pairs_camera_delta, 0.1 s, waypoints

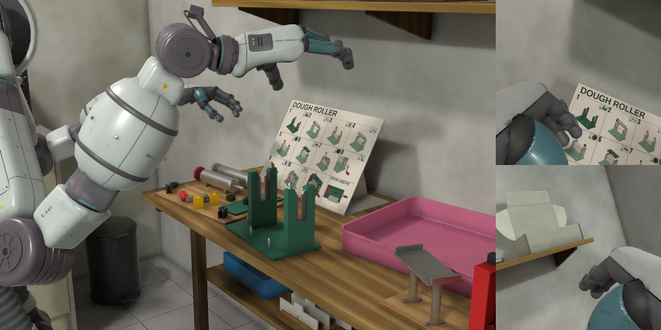R 113 -175 1107, 57 30 77, 82 -29 -49, 119, tips 21 -14 152, 30 130 154, 6 130 155. L -65 -166 1928, 73 63 -27, -57 33 -75, 75, tips 22 -10 153, 30 -105 155, 6 -105 154. Camera 1433, -1 -96 -28

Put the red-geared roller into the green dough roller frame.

R: position x=+10 y=+16 z=+15 rotation rx=-12.3 ry=-2.8 rz=-4.9 | L: position x=-20 y=+22 z=-4 rotation rx=+10.0 ry=-2.1 rz=+8.3 grip=-17 thumb thumb_x=+0 thumb_y=-9 thumb_z=+0 index index_x=+0 index_y=+8 index_z=+0 middle middle_x=+0 middle_y=+8 middle_z=+0
